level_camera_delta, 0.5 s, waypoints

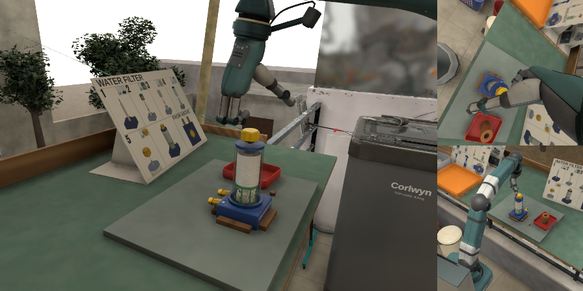R 67 120 539, 31 83 46, -65 54 -53, 61, tips 63 -9 115, 23 66 96, 5 68 101. Base. Camera 351, 1 32 95, 100 -4 0

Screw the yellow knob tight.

R500505500509397488501t463499509i500500500m500500500 B500500500
